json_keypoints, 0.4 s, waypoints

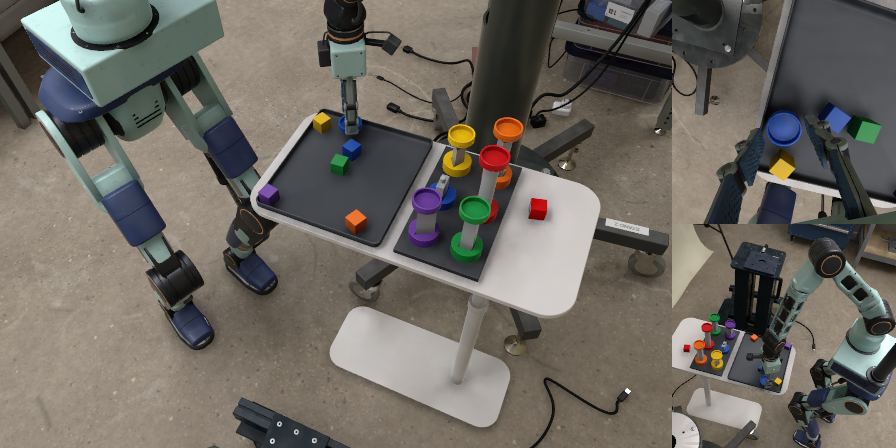R 310 276 751, 0 0 -100, 77 -64 0, 56. Base. Camera 933 -329 1519, -46 40 -79, 71 70 -6
{"arm": {"points": [309.5, 275.6, 870.8, 280.6, 300.0, 750.7, 338.6, 251.3, 750.8]}, "base": [0.0, 0.0, 0.000]}

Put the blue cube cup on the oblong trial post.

{"arm": {"points": [309.9, 276.1, 862.3, 296.6, 287.7, 742.3, 324.0, 264.7, 742.4]}, "base": [-0.1, -0.1, 0.000]}
